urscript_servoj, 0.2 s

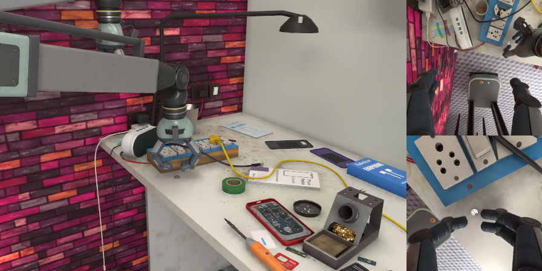R joints -16 78 271 0 -76 53, 713 15 23, 4 1 -100, 79 -61 3, 20, tips 0 -19 129, 12 18 130, -12 18 130. L joints 0 98 170 0 -98 90, 635 174 239, 0 0 -100, 0 -100 0, 126, tips 0 75 145, 12 -74 147, -12 -74 147. Torso joints 646. Camera 148 -692 440, 64 69 -34, 73 -68 1
servoj([-0.2714, 1.3689, 0.271, 0.0000, -1.3261, 0.9269]) # right
rq_move(214) # right
set_thumb([0.000, -0.019, 0.129]) # right
set_index([0.012, 0.018, 0.130]) # right
set_middle([-0.012, 0.018, 0.130]) # right
servoj([0.0057, 1.7028, 0.170, -0.0004, -1.7028, 1.5649]) # left
rq_move(0) # left
set_thumb([0.000, 0.075, 0.145]) # left
set_index([0.012, -0.074, 0.147]) # left
set_middle([-0.012, -0.074, 0.147]) # left
set_torso([0.646])

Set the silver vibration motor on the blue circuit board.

servoj([-0.2735, 1.3542, 0.274, -0.0014, -1.3053, 0.9297]) # right
rq_move(213) # right
set_index([0.012, 0.019, 0.131]) # right
